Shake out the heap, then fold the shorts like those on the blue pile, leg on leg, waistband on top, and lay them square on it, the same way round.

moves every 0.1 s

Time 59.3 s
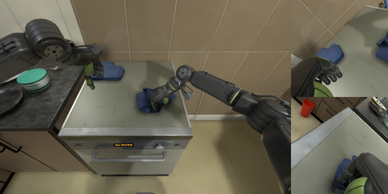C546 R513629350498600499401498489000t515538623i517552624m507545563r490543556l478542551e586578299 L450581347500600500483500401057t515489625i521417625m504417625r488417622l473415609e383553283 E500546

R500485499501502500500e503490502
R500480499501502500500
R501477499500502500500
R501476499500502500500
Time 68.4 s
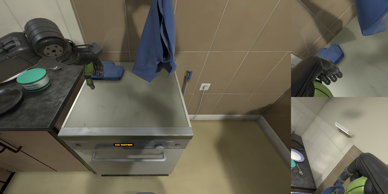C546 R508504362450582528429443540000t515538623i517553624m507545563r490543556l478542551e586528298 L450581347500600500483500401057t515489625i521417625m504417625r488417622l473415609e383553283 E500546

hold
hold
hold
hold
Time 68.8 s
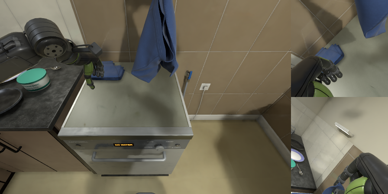C546 R508504362450582528429443540000t515538623i517553624m507545563r490543556l478542551e586528298 L450581347500600500483500401057t515489625i521417625m504417625r488417622l473415609e383553283 E500546

hold
hold
hold
hold
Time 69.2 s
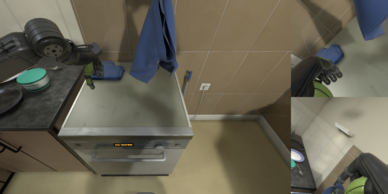C546 R508504362450582528429443540000t515538623i517553624m507545563r490543556l478542551e586528298 L450581347500600500483500401057t515489625i521417625m504417625r488417622l473415609e383553283 E500546

hold
hold
hold
hold
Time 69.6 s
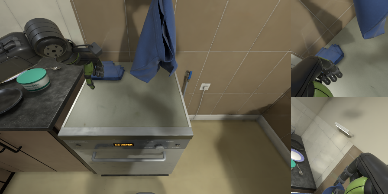C546 R508504362450582528429443540000t515538623i517553624m507545563r490543556l478542551e586528298 L450581347500600500483500401057t515489625i521417625m504417625r488417622l473415609e383553283 E500546

hold
hold
hold
hold
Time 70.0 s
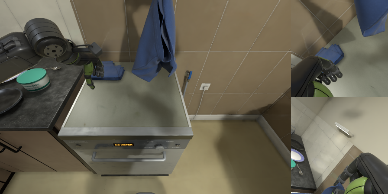C546 R508504362450582528429443540000t515538623i517553624m507545563r490543556l478542551e586528298 L450581347500600500483500401057t515489625i521417625m504417625r488417622l473415609e383553283 E500546

hold
hold
hold
hold
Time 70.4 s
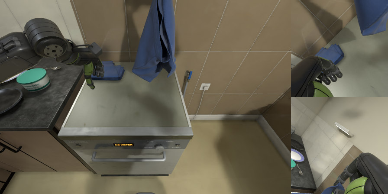C546 R508504362450582528429443540000t515538623i517553624m507545563r490543556l478542551e586528298 L450581347500600500483500401057t515489625i521417625m504417625r488417622l473415609e383553283 E500546

hold
hold
hold
hold
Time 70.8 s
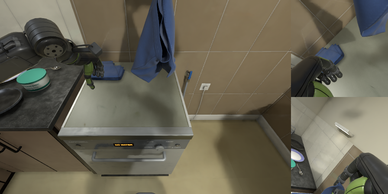C546 R508504362450582528429443540000t515538623i517553624m507545563r490543556l478542551e586528298 L450581347500600500483500401057t515489625i521417625m504417625r488417622l473415609e383553283 E500546

hold
hold
hold
hold
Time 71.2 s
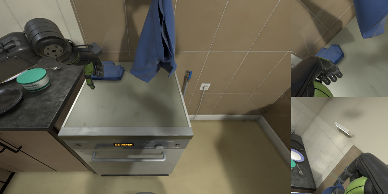C546 R508504362450582528429443540000t515538623i517553624m507545563r490543556l478542551e586528298 L450581347500600500483500401057t515489625i521417625m504417625r488417622l473415609e383553283 E500546

hold
hold
hold
hold
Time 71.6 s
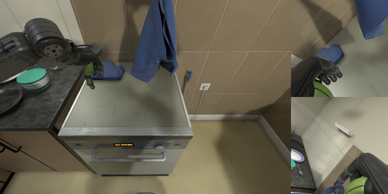C546 R508504362450582528429443540000t515538623i517553624m507545563r490543556l478542551e586528298 L450581347500600500483500401057t515489625i521417625m504417625r488417622l473415609e383553283 E500546

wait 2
Lt500502500i500498500m500503499
Lt500508501i498491501m500517492r500510498l500504501
Lt500516500i496485500m501532475r501532483l503522497
Lt500519498i495483498m502533460r502541459l507544477
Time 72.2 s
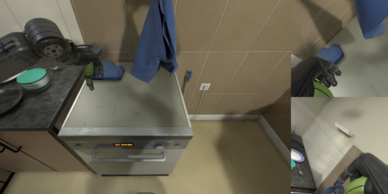C546 R508504362450582528429443540000t515538623i517553624m507545563r490543556l478542551e586528298 L450581347500600500483500401061t515498625i519407626m505438614r488432617l473424610e383553283 E500546

Lt500514498i496487498m501519461r502528453l506538459
Lm501506477l503519459
Lm501502493r501501489l500502475
Lm500500497r500500498
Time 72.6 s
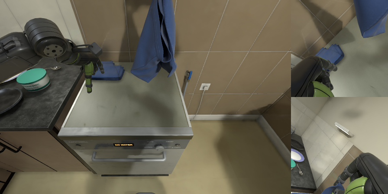C546 R508504362450582528429443540000t515538623i517553624m507545563r490543556l478542551e586528298 L450581347500600500483500401071t515512623i515394623m506457576r490460570l479462563e383553283 E500546

Lr500500498
Lr500500496l500500499
Lr500499497
Lr500500498
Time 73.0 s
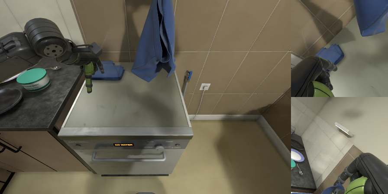C546 R508504362450582528429443540000t515538623i517553624m507545563r490543556l478542551e586528298 L450581347500600500483500401072t515512623i515394623m506456574r490460567l478461560e383553283 E500546

Lr500500499
Lt500496501i500508502
R500499499500501500500 L501498499501499499500t500489501i500511502
R500500500500503500500 L501498499501498497500t500492501i500509501
R500500501501504500500 L502497500501497496500t500495500i500505500
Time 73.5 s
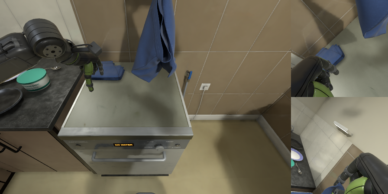C546 R508504363451582529430443542000t515538623i517553624m507545563r490543556l478542551e587528297 L450581347503600501485501401057t515503624i515405625m506456574r490460566l478461560e382553282 E500546

R500501503501506501500 L503496500502496495500t500498500i500502500
R500501504500507501500 L504495500503495493500t500490501i500509501m500500498r500500498l501500498
R500502505500509501500 L504495500503494491500t500498500i500501500m501500500r500499500l501500500
R499502506500511501500 L505495501503493489500i500498500m500500501r500500501
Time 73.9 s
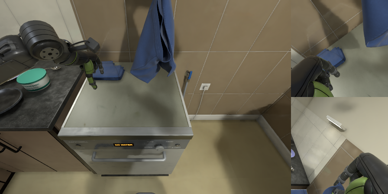C546 R507505365453581534435442549000t515538623i517553624m507545563r490543556l478542551e588528297 L452579347512599505492506400048t515497625i515411626m506456573r490460565l479461559e381554281 E500546

R499502507500512502500 L506495501504492488500m500500501r500500501
R499503508501512502500 L507494501504491488500
R499504508501512502500 L507494501504491488500
R499503507500513502500 L507494501504492488500
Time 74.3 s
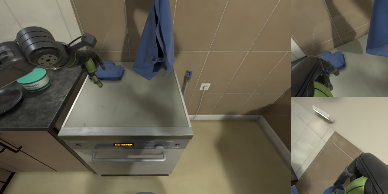C546 R507507370458580543448440560000t515538623i517553624m507545563r490543556l478542551e589527295 L455577349530594514508512401053t515499624i515407626m506456574r490460566l479461560e380556279 E500546

R498503507500513501500e498490497 L506494501504492488500
R498503508500512501500e497490497 L506494501504491487500
R498503508500512502500 L506495501504491487500
R499504508500513502500 L507495501504491488500
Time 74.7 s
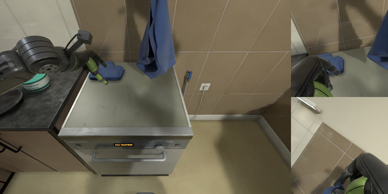C546 R506509374464579550461439569000t515538623i517552624m507545563r490543556l478542551e588523294 L459575350545586524523514404053t515499624i515407626m506456574r490460566l479461560e379559278 E500546

R499503508501513501500 L507494501504491488500
R499503508501513501500 L507494501504492488500
R498503508500513502500 L507495500505492488500
R498503508500512502500 L507495501505491488500
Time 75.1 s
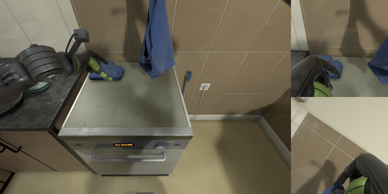C546 R505511379473578556477438575000t514538623i517552624m507545563r490543556l478542551e584521295 L462572352556575535538515409053t515499624i515407626m506456574r490460566l479461560e379562277 E500546

R499503508500512501500 L508495501504491487500
R499503508500513501500 L508495501504491488500
R499503508500513501500 L508495500504491488500
R498503508501513502500 L508495500504492488500
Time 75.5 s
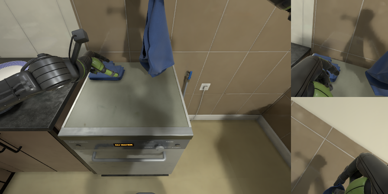C546 R505513383482578560492438578000t514538623i517552624m507545563r490543556l478542551e578519297 L465570353563561547552512415053t515499624i515407626m506456574r490460566l479461560e381566279 E500546

R498503508501513502500 L508495501504492488500e506508506
R498503508500512501500 L508495501504491488500
R499502508500512501500 L509495501504491488500
R500503508500512501500e479495503 L508496501504492489500
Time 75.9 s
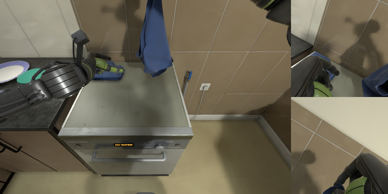C546 R504515387491578562508438578000t514538623i517552624m507545563r490543556l478542551e571518299 L468568354566547559564506423053t515499624i515407626m506456574r490460566l479461560e384570282 E500546

R500503507500510501500 L507496500504493490500
R500501505500508501500 L506497500503494492500
R499501503500507501500 L505497500502495493500
R500500502501506501500 L504497500502497495500
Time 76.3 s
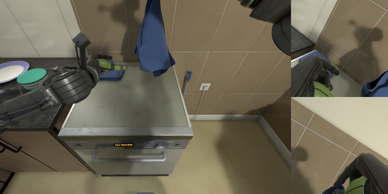C546 R503516390497578563518439577000t514538623i517552624m507545563r490543556l478542551e564517300 L470567355566536566570501429053t515499624i515407626m506456574r490460566l479461560e388575285 E500546

R500500501501504500500 L504497499502498497500
R501500500500502500500 L503498499501499498500
hold
hold
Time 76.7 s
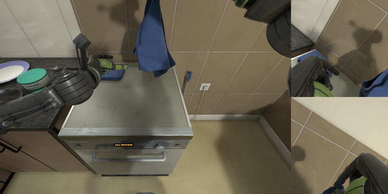C546 R504517391499578563520438576000t514538623i517552624m507545563r490543556l478542551e562517300 L471566355566534567571500430053t515499624i515407626m506456574r490460566l479461560e389576285 E500546

hold
hold
hold
R502498498 L502499498
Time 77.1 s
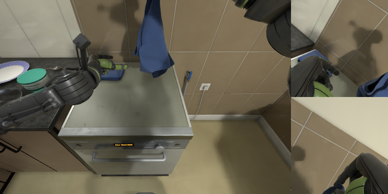C546 R503517391499578563520438576000t514538623i517552624m507545563r490543556l478542551e562517300 L471566355566534567571500430053t515499624i515407626m506456574r490460566l479461560e389576285 E500546

hold
hold
R502498499 L501499499
hold
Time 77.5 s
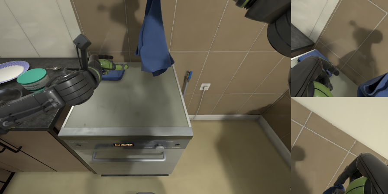C546 R504517391499578563520438576000t514538623i517552624m507545563r490543556l478542551e562517300 L471566355566534567571500430053t515499624i515407626m506456574r490460566l479461560e389576285 E500546

hold
R501499498
hold
hold
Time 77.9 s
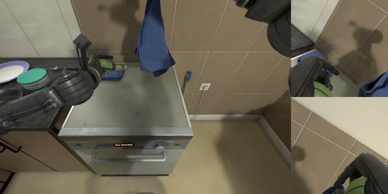C546 R504517391499578563520438576000t514538623i517552624m507545563r490543556l478542551e562517300 L471566355566534567571500430053t515499624i515407626m506456574r490460566l479461560e389576285 E500546

hold
hold
hold
hold
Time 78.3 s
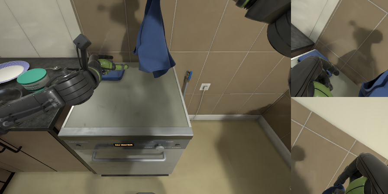C546 R504517391499578563520438576000t514538623i517552624m507545563r490543556l478542551e562517300 L471566355566534567571500430053t515499624i515407626m506456574r490460566l479461560e389576285 E500546

hold
hold
hold
hold
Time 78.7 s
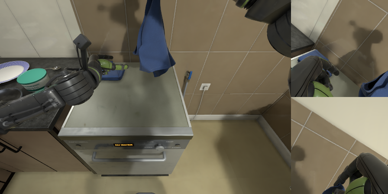C546 R504517391499578563520438576000t514538623i517552624m507545563r490543556l478542551e562517300 L471566355566534567571500430053t515499624i515407626m506456574r490460566l479461560e389576285 E500546

hold
hold
hold
hold
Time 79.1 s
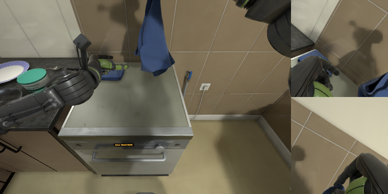C546 R504517391499578563520438576000t514538623i517552624m507545563r490543556l478542551e562517300 L471566355566534567571500430053t515499624i515407626m506456574r490460566l479461560e389576285 E500546

hold
hold
hold
hold
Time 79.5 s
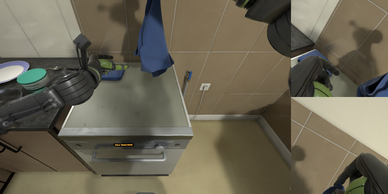C546 R504517391499578563520438576000t514538623i517552624m507545563r490543556l478542551e562517300 L471566355566534567571500430053t515499624i515407626m506456574r490460566l479461560e389576285 E500546

hold
hold
hold
hold
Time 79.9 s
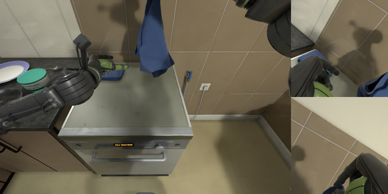C546 R504517391499578563520438576000t514538623i517552624m507545563r490543556l478542551e562517300 L471566355566534567571500430053t515499624i515407626m506456574r490460566l479461560e389576285 E500546

hold
hold
hold
hold
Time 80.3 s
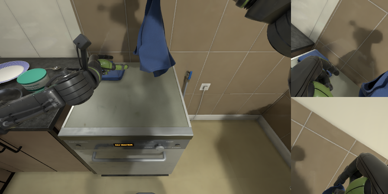C546 R504517391499578563520438576000t514538623i517552624m507545563r490543556l478542551e562517300 L471566355566534567571500430053t515499624i515407626m506456574r490460566l479461560e389576285 E500546

hold
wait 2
L501498500501501501500t500491500i500508500
L500497502502502501500t500488500i500511500
L499495503503504502500t500489500i500510500
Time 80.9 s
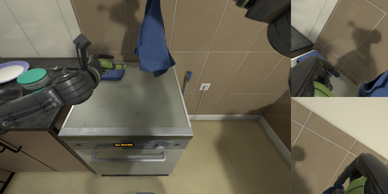C546 R504517391499578563520438576000t514538623i517552624m507545563r490543556l478542551e562517300 L471566356567534566570501429042t515492625i515414626m506456574r490460566l479461560e388576285 E500546

L499494504503506502500t500497500i500503500l500500499
L499493506505508503500t501484498i501515498m500500498r500500498l500500498
L499494508506509504500t500498500i500504500m500501500r500500499l500500499
L499494509507511504500t500484497i501517497m500500498r500500498l500500499
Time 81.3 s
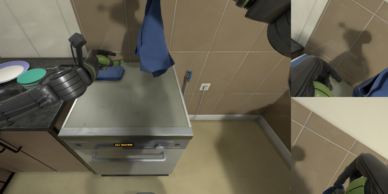C546 R504517391499578563520438576000t514538623i517552624m507545563r490543556l478542551e562517300 L470564358571533562563508423025t516481624i516426625m506456573r490460565l479461559e385575281 E500546

L499494511507512504500t499506500i499494500m500500501r500500501l500500501e489493490
L499494511508512505500
L499494511508512505500i499490501
L499496511508513505500t500503501
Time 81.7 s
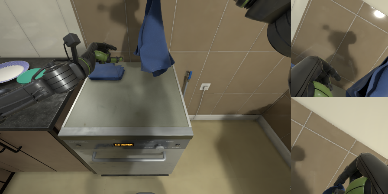C546 R504516391499578563520438576000t514538623i517552624m507545563r490543556l478542551e562517300 L470562363579532552548521415030t515484624i515422625m506457574r490460566l479461559e381572278 E500546

L499497511508513505500
L499497511508512505500
L500497511508512504500
L501497511508513504500
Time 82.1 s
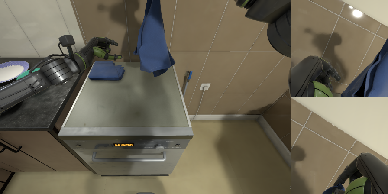C546 R504516391499578563520438576000t514538623i517552624m507545563r490543556l478542551e562517300 L470561368586533539527535410032t515485625i515421625m506457574r490460566l479461560e380569277 E500546

L501499511508512504500
L505499510506508503500
L510502508503505502500
L517504507
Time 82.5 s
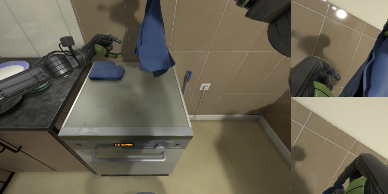C546 R504516390499578563520438576000t514538623i517552624m507545563r490543556l478542551e562517300 L471562373589534530513544411032t515485625i515421625m506457574r490460566l479461560e382564280 E500546

L521506505
L519506503
L513504502
L508501500
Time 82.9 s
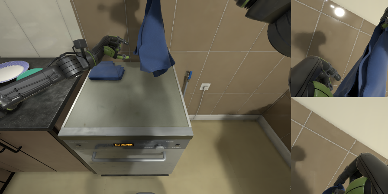C546 R504516390499578563520438576000t514538623i517552624m507545563r490543556l478542551e562517300 L478564375589534529513544411032t515485625i515421625m506457574r490460566l479461560e386568285 E500546

hold
R501498498
L501499499
hold
hold
